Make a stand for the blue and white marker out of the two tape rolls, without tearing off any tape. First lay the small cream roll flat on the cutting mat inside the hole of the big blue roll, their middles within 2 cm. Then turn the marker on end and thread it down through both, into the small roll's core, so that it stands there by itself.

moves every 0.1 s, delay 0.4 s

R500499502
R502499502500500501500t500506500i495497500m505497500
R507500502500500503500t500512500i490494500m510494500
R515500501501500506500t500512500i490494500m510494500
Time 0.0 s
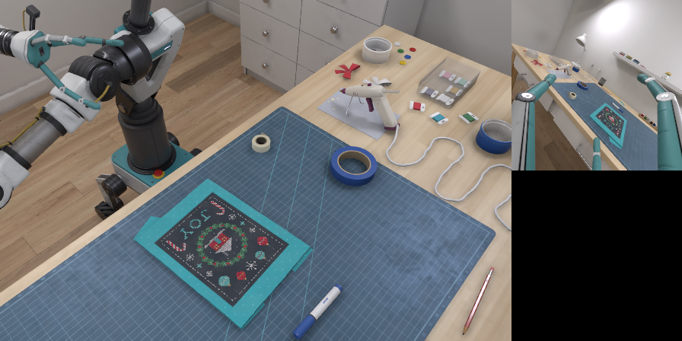C548 R413640460596509474474497404175t500404700i583548700m417548700e338698420

R524501501502500510500t500511500i491495500m509495500
R535503501503500514500t500511500i490495500m510495500
R545505500504499518500t500511500i491495500m509495500
R553508500505499521500t500511500i491495500m509495500
R558510499505499523500t500511500i491494500m509494500
R561512500505500524500t500511500i491494500m509494500
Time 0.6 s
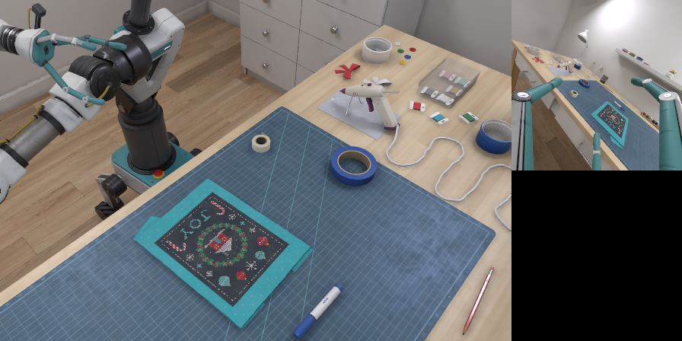C548 R418642460595517474474496404147t500421700i569540700m431540700e336690419

R562513500505500525500t500511500i490494500m510494500
R562516500505500524500t500511500i490495500m510495500
R561517499506499524500t500511500i490495500m510495500
R560519499506499524500t500512500i490494500m510494500e547433497
R559520499506499524500t500512500i490494500m510494500e556438498
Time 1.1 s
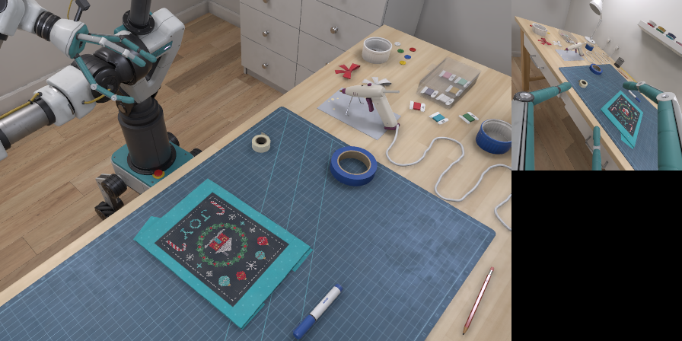C548 R440648459585548477476496403110t500440700i554531700m446531700e336659418

R559522499505499524500t500512500i490494500m510494500e564444498
R558524499505500524500t500512500i489494500m511494500e569451500
R558525499505500524500t500513500i489494500m511494500
R558527499505500524500t500513500i489494500m511494500
R557528499505499523500t500512500i489494500m511494500
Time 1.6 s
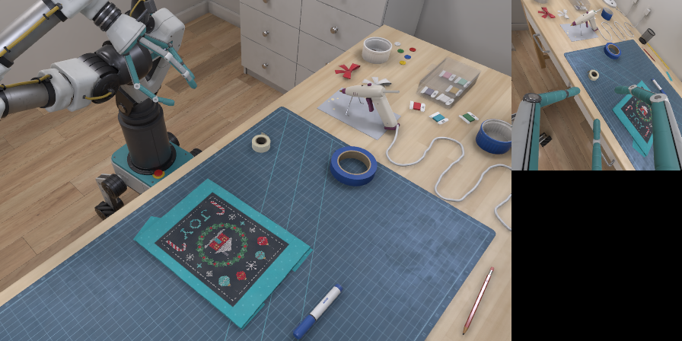C548 R464657458562577484478497402072t500459700i538522700m462522700e357628418

R556529499505499523500t500506500i490494500m510494500
R551528499505499520500t500503500i495497500m505497500
R544525499504500518500t500504499i497498499m503498499e570500506
R533519500503500513500t500501500i499499500m501499500e556510500
R523513500502500509500e543519493
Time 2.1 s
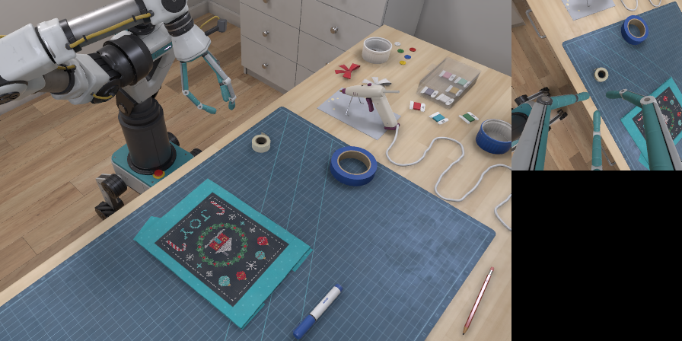C548 R486670457532594491480497402032t500480700i520512700m480512700e390612420

R513507501501500505500e531522490
R507503501e518519490
R503501501500500501500e510513493
R501499501
hold
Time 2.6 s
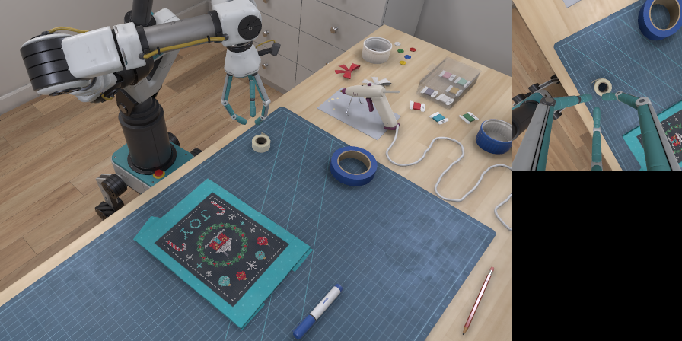C548 R500679456509600497481499402024t500482700i516509700m484509700e413615421

hold
hold
hold
R499498503
Re502505497
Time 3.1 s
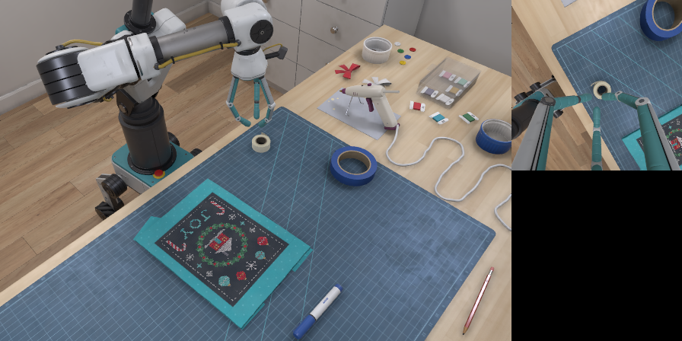C548 R501680456508600497481499402024t500482700i516509700m484509700e416617419

hold
R500499502
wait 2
R500504502500500501500e506510495
R500512501501500503500e511518491
R501523500502500505500e520532486
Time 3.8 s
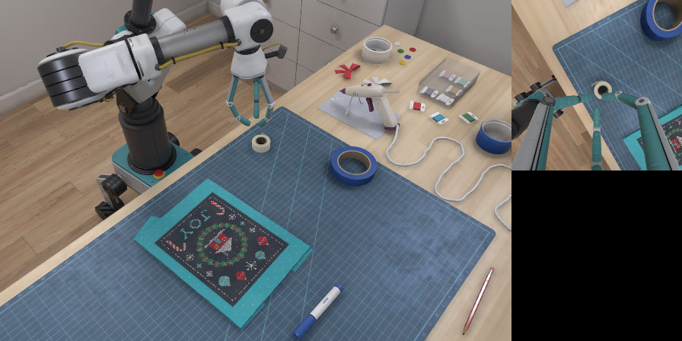C548 R501680457508600497481499402024t500482700i516509700m484509700e416618419

R501531499502500506500e523544481
R501532499502500506500e520541483
R501528500e513529489
R500520501e506516493
R500512502
hold
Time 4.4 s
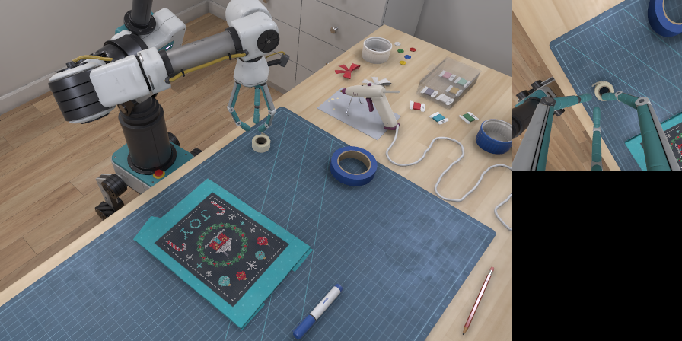C548 R501687457503600499481500402024t500482700i516509700m484509700e423629414

R500502501
hold
hold
hold
Rt500506500i495497500m505497500
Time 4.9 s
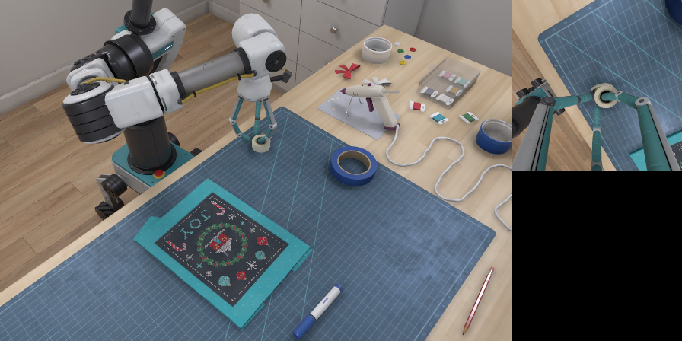C548 R501695456500600500481500402024t500482700i516509700m484509700e424633413

hold
Rt500506500i495497500m505497500
Rt500503499i497498499m503498499
Rt500507498i491495497m509495497
Rt500508497i489494496m511494496
R500496502
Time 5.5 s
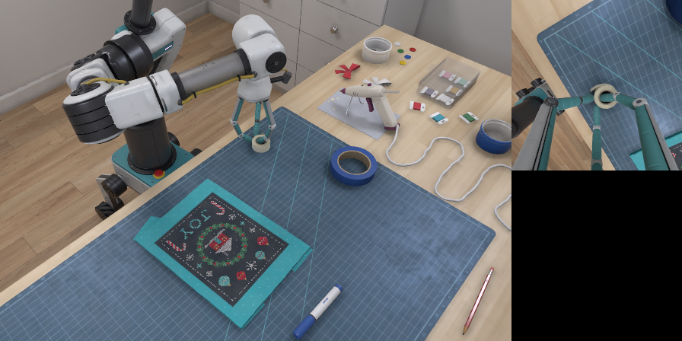C548 R501695456500600500481500402014t500488700i512507700m488507700e424633412

R499491501t500507498
R497482498t500506498e497499499
R494474493e493497499
R489471486t500505499i491493497m506498498e486496497
R483474477t500504499i492494497m505499498e479500493
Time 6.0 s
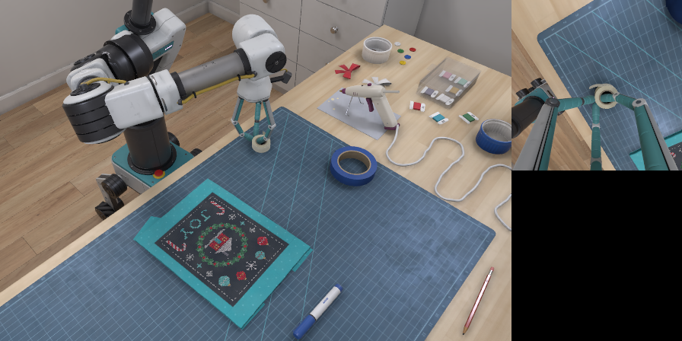C548 R501694456500600500481500402008t500491699i511507700m492503699e424633413

R480481474
R482490475500500501500
R487495482
hold
R497498497
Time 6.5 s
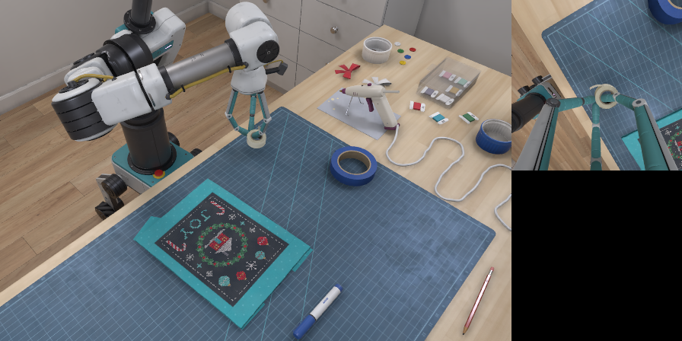C548 R495684448501600500481500402008t500491699i511508700m492503699e418631411

hold
hold
hold
R500499502
B501500500
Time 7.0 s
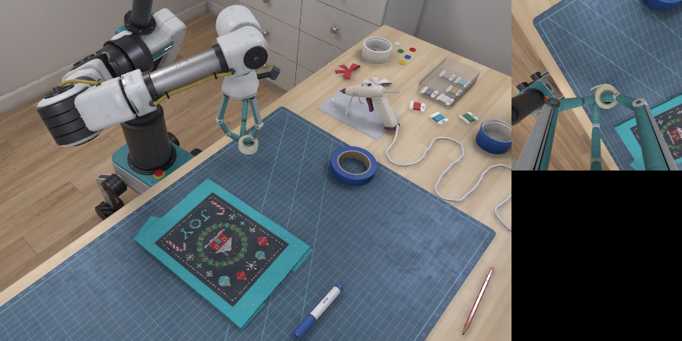C548 R492683445500600500481500402008t500491699i511508700m492503698e414632410

B502500501
B504501502
B505501503
B507501503
B508501503
B509502503
B509502504
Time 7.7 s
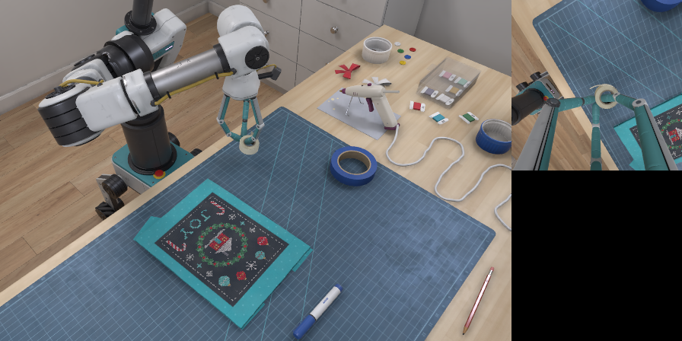C548 R494683445500600500482500402008t500491699i511508700m492503698e416632410

B510502505
B510502505
B510502504
B510502504
B510502505
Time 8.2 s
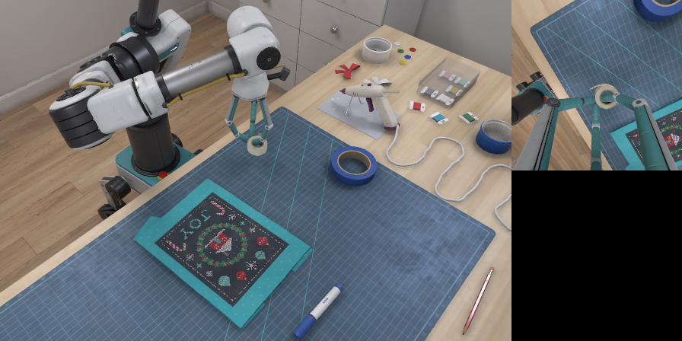C548 R499683444500600500483500401008t500491699i511508700m492503698e422632408

B509502504
B508502503
B507501503
B505501503
B504501502
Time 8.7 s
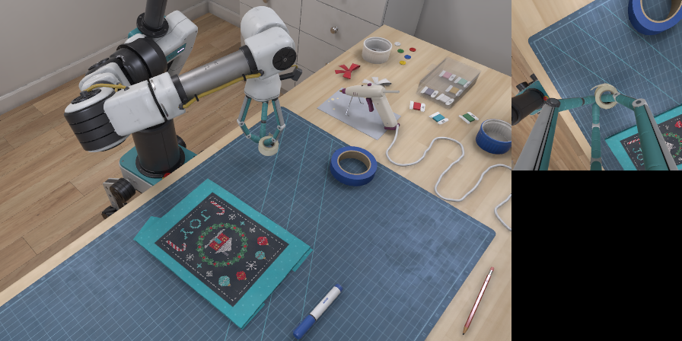C548 R506683443500600500485500401008t500491699i511508700m492503699e429632406

hold
B501500501
B501500501
B502500501
B503501501
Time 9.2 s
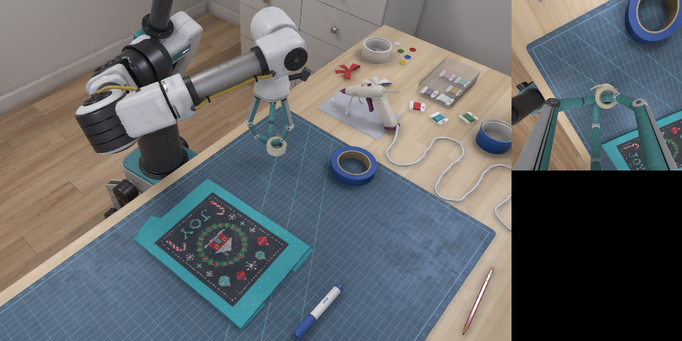C548 R510683443500600500485500401008t500491699i511508700m492503698e433632405

B504501502
B506501502
B507501503
B508502503
B508502504
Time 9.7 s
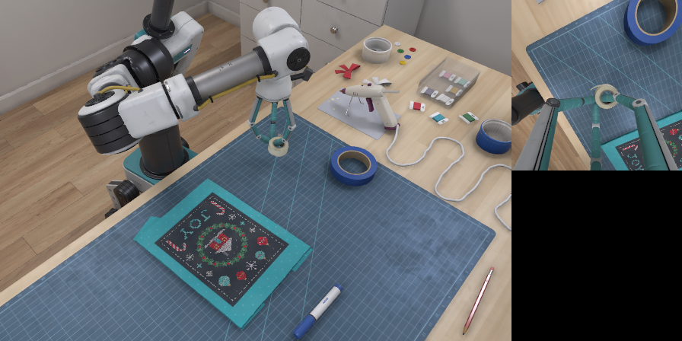C548 R511683443500600500486500401008t500491699i511508700m492503698e435632404

B509502504
B509502504
B510502504
B510502505
B511502505
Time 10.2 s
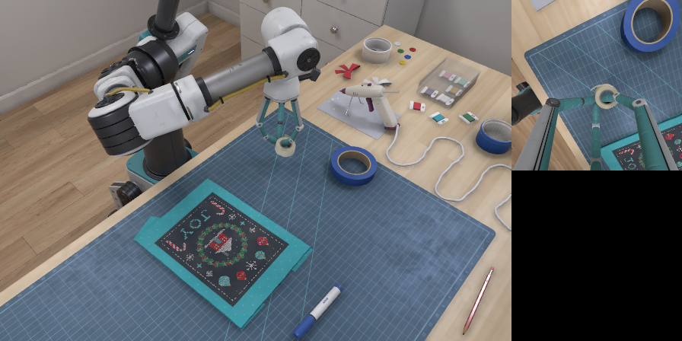C548 R516683443500600500487500401008t500491699i511508700m492503698e441632403

B511502505
B510502504
B509502504
B509502504
B509501504
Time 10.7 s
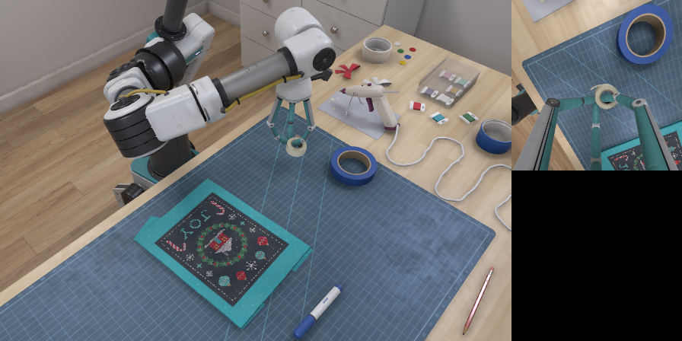C548 R523683442500600500489500401008t500491699i511508700m492503698e448632401

B508501504
B506501503
B505501502
B504501502
B503501502
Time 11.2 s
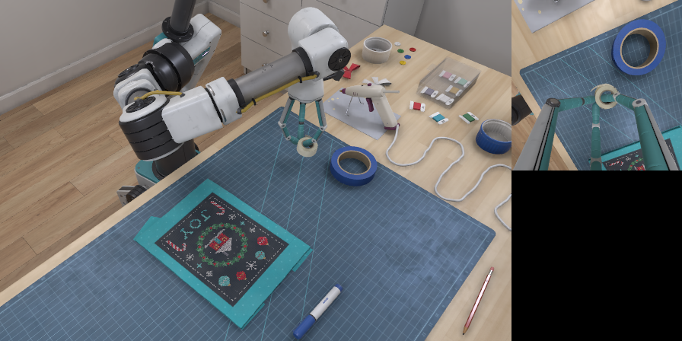C548 R530683442500600500490500400008t500491699i511508700m492503698e455632400

B502501501
hold
B501500500
B502500501
B504500502
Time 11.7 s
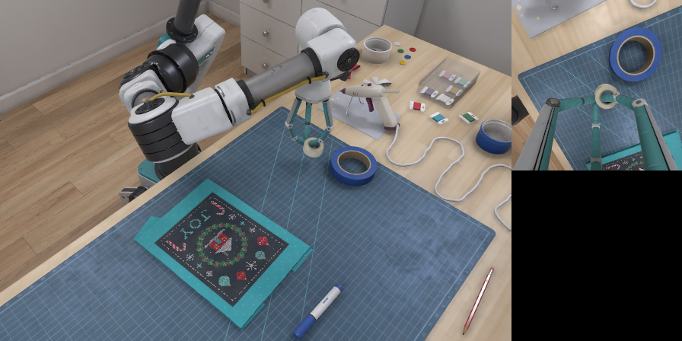C548 R533683442500600500491500400008t500491699i511508700m492503698e458632399

B505501502
B506501502
B507502503
B508502504
B509502504
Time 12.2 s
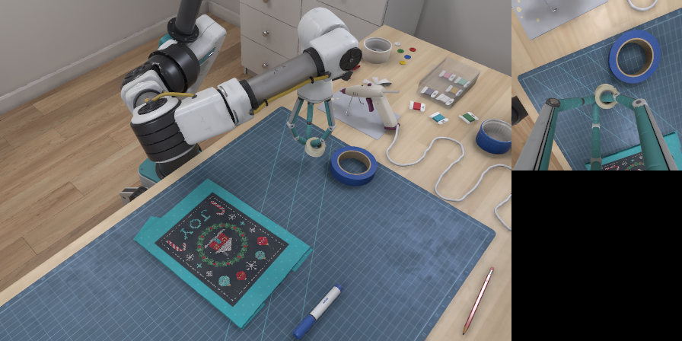C548 R534683441500600500491500400008t500491699i511508700m492503698e460632399

B510501504
B510502504
B510502505
B510502505
B510502505
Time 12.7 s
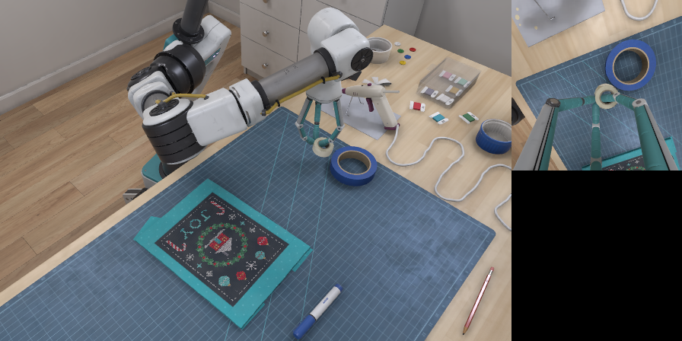C548 R539683442500600500493500400008t500491699i511508700m492503698e466632398

B510502504
B510502504
B510502504
B509502504
B507501504
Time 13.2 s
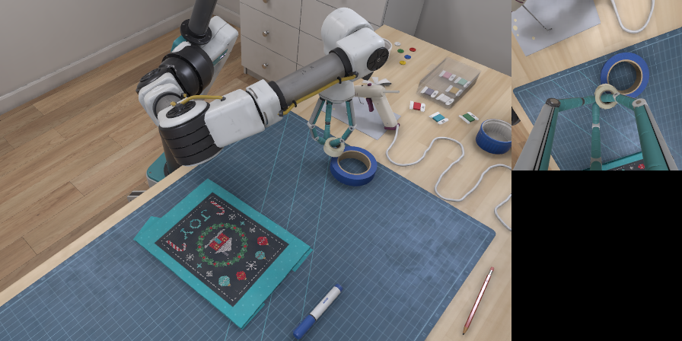C548 R547683441500600500494500400008t500491699i511508700m492503698e473632396

B506501503
B506501502
B505501502
hold
B501500501
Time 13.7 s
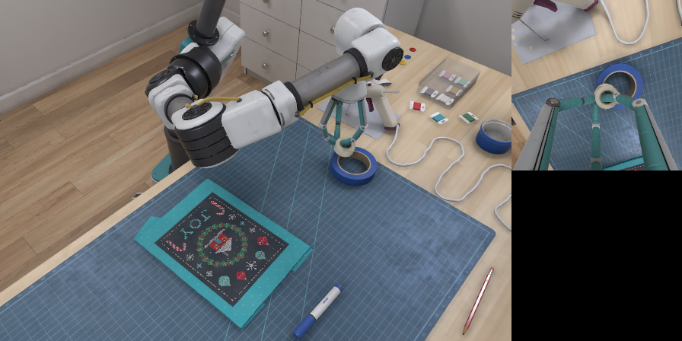C548 R552683442500600500496500400008t500491699i511508700m492503698e480632395

hold
B503501501
B505501502
B507502503
B508502504
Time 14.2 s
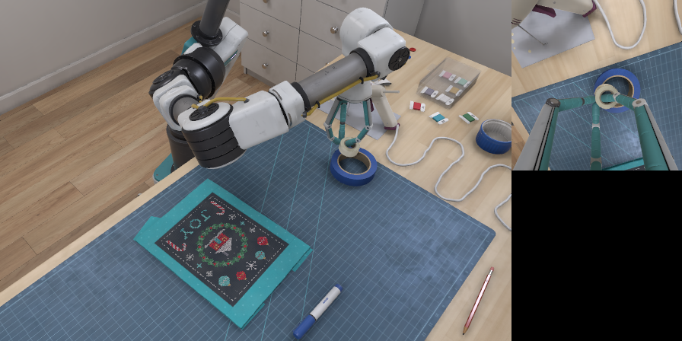C548 R554683442500600500496500400008t500491699i511508700m492503698e482632395

B509502504
B509501504
B508501503
B505501502
hold
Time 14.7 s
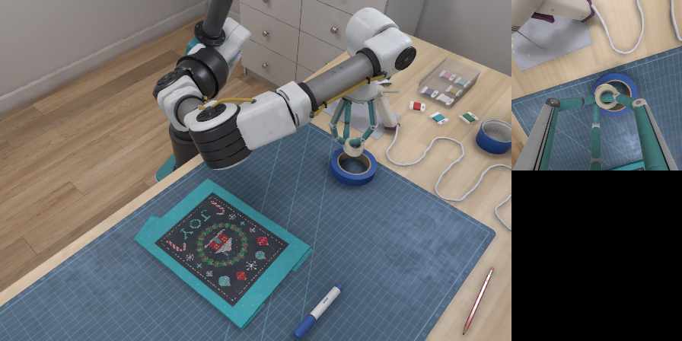C548 R558683442500600500497500400008t500491699i511508700m492503698e487632395

hold
hold
hold
hold
hold
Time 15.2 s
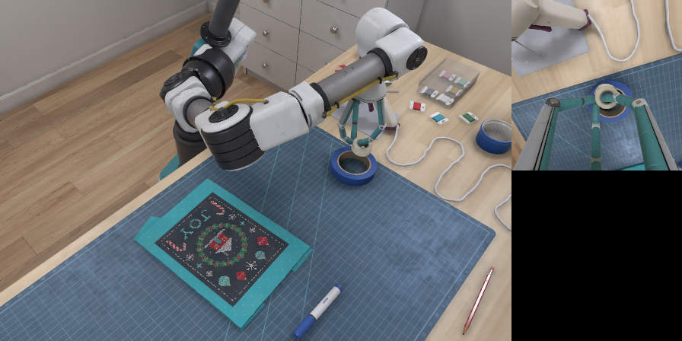C548 R562683442500600500498500400008t500491699i511508700m492503698e490632394

R498499495501500499500
R496500487503500497500
R493502479504500496500
R492505476505500495500
R494509481504500496500
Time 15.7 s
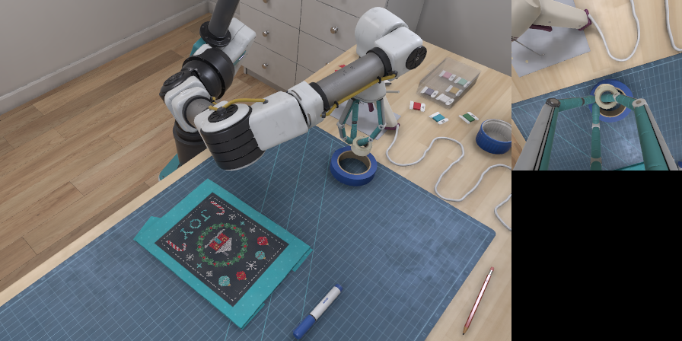C548 R562683442500600500498500400008t500491699i511508700m492503698e489632394

R496514488
R498517495e494515491
R499518499
R499517501
R500514502500500500500
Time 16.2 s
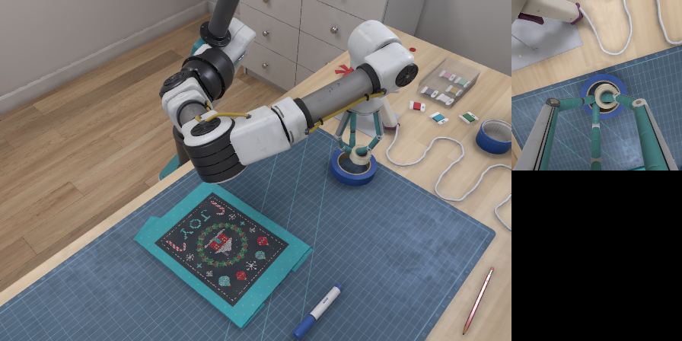C548 R560686434505600506498506400008t500491699i511508700m492503698e480637388

R500510502
R500507502
hold
hold
hold
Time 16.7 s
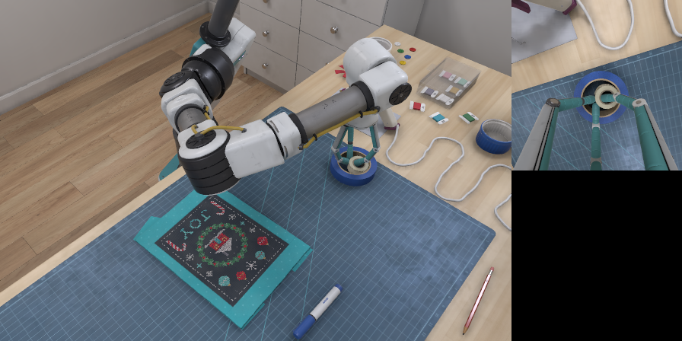C548 R559693433506600506498506400008t500491699i511508700m492503698e479641387

hold
hold
hold
hold
R500499501t500502499i496497498m502500499
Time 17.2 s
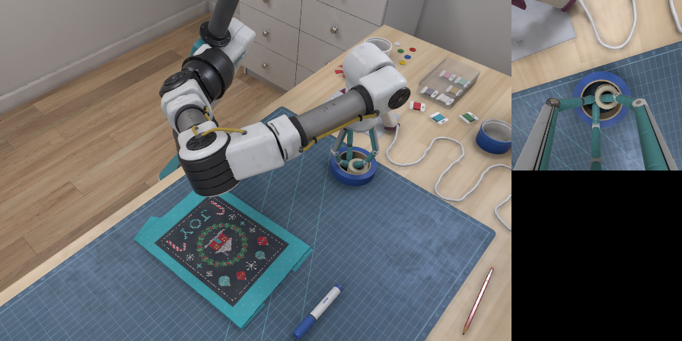C548 R559695433505600506498506400008t500491699i511508700m492503698e479641387

R500499500t500501500i500500501m500500501
R501499500t500499500i501500500m499500500
Rt500498500i501501500m499501500
R501495501t500497500i502501500m498501500
R500490501t500497500i502501500m497502500
R500479501t500497500i502501500m497502500
R499471502t500497500i501500499m498502500e502493503
R499468502m499502500
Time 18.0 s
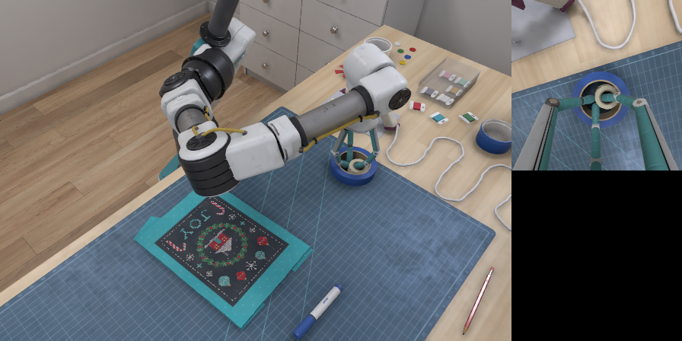C548 R560695433505600506498506400012t500489699i513509701m490503699e480641387

R500472502i500499499m499502500
R500482501t500499500m499502501
Ri499499500
R499496501
hold
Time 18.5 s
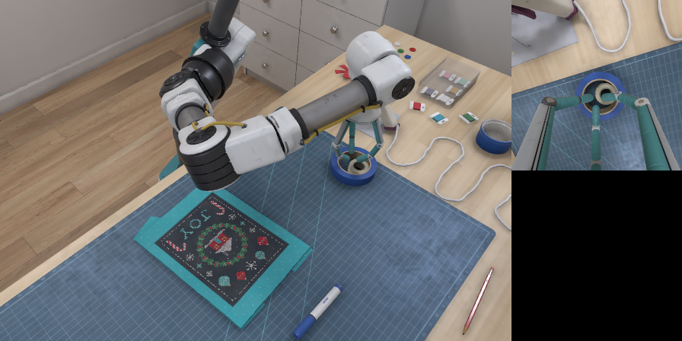C548 R560685433506600506498506400019t500484699i515509700m487506699e480637388

hold
hold
R499499498499502500500t500495500i505503500m495503500
R497498493497505500500t500494500
R494498484494510500500
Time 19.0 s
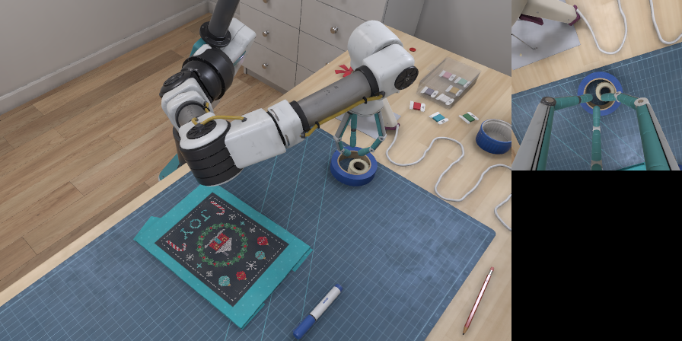C548 R560683433505600506498506400020t500484699i514508700m486508700e480636389

R491497476492515499500i502501500
R490497470490519499500e481489500
R489497466488521499500
R489497465487522500500
R488497464487522500500e484484505
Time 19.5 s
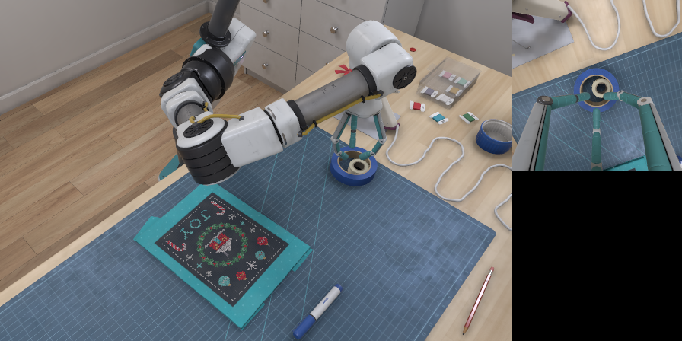C548 R558682426506600499486500401032t500478699i519511700m481511700e478635389

R488497463487522500500
R488496463487522499500
R489496464487523499500e489486506
R490497463487523499500e491485507
R489497464487522499500e494488506
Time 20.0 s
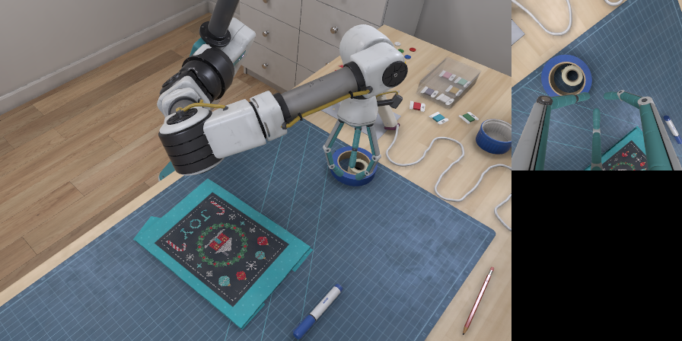C548 R554682412503598482460485410032t500478699i519511700m481511700e471628390

R489497464487522499500
R490498463487522500500
R490498463487522500500e501488508
R490497463487522500500e503487509
R489497463487522499500e504490507
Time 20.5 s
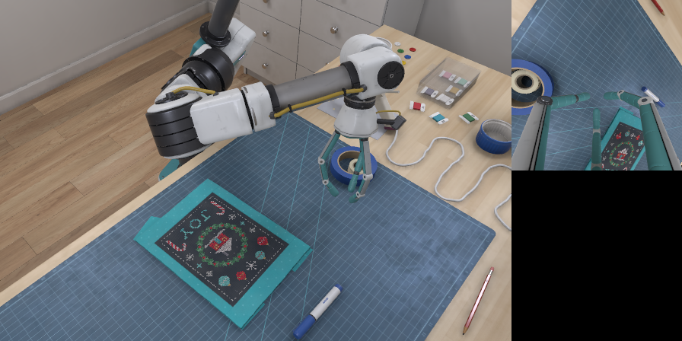C548 R548681395496594465433472431032t500478699i520511700m481511700e467623393

R490497463487522499500e507496504
R490498462487522499500
R491498462487522500500
R491497462487522499500
R490497462487522500500
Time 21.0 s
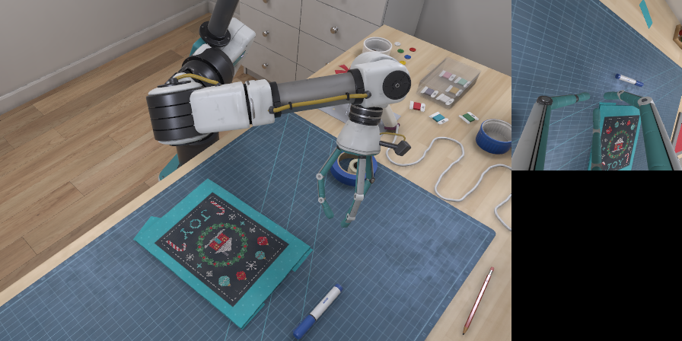C548 R543680376481586452415462465032t500478699i520511700m481511700e468618396

R490498461487523499500
R490501461487522499500e518506500
R490504460487522499500e521510498
R489509459487521500500e522513497
R490513460488520500500e522516496
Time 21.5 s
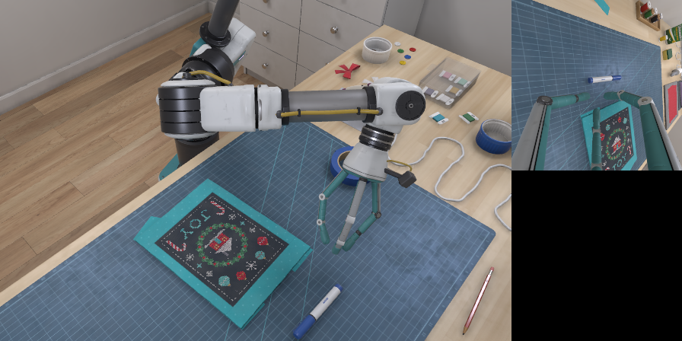C548 R538679361467577446409459497032t500478699i520511700m481511700e473618397

R492512468491515500500
R494509478493510500500
R496505488496506500500
R498502495
hold
